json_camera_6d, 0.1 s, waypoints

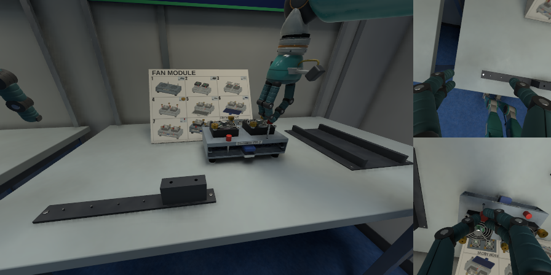R 186 -61 386, -2 85 52, -92 19 -34, 4, tips 0 -11 145, 12 9 146, -12 11 147. L -323 -30 192, -6 75 66, 97 -12 22, 98, tips 0 58 146, 12 -57 147, -12 -57 146. Base. Head 3 25. Camera 250, 0 -91 -42
{"right": {"position": [0.186, -0.061, 0.386], "rotation": [0.391, 0.483, -0.784, -0.920, 0.189, -0.342], "gripper": 0.004, "thumb": [0.000, -0.011, 0.145], "index": [0.012, 0.009, 0.146], "middle": [-0.012, 0.011, 0.147]}, "left": {"position": [-0.323, -0.030, 0.192], "rotation": [-0.246, -0.650, 0.719, 0.967, -0.117, 0.224], "gripper": 0.098, "thumb": [0.000, 0.058, 0.146], "index": [0.012, -0.057, 0.147], "middle": [-0.012, -0.057, 0.146]}, "base": [0.000, 0.000, 0.000], "head": [0.044, 0.436]}

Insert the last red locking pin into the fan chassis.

{"right": {"position": [0.185, -0.061, 0.386], "rotation": [0.391, 0.483, -0.783, -0.920, 0.189, -0.343], "gripper": 0.000, "thumb": [0.000, 0.001, 0.140], "index": [0.012, 0.002, 0.143], "middle": [-0.012, 0.002, 0.143]}, "left": {"position": [-0.323, -0.030, 0.193], "rotation": [-0.246, -0.650, 0.720, 0.967, -0.117, 0.224], "gripper": 0.099, "thumb": [0.000, 0.059, 0.145], "index": [0.012, -0.058, 0.146], "middle": [-0.012, -0.058, 0.146]}, "base": [0.000, -0.001, 0.000], "head": [0.042, 0.436]}
